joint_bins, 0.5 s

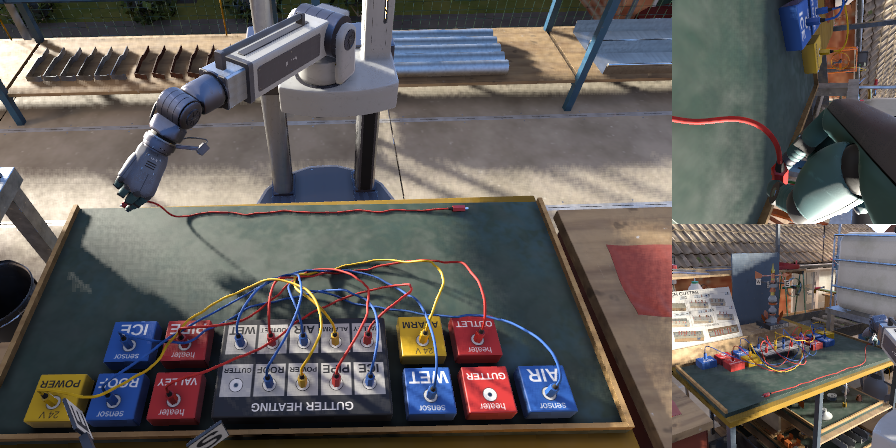R joints 36 97 44 -11 -46 -43, 567 -435 99, -7 -66 -75, 100 -7 -3, 0, tips 14 40 122, 16 63 122, 7 33 70, -8 29 64, -17 31 56. Torso joints 575. Base. Camera 1288 -37 849, -64 4 -77, 6 100 0

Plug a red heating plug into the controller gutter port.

106 151 175 167 65 185 1 131 140 120 131 114 121 128 128 128 128 128 128 128 128 128 128 128 128 128
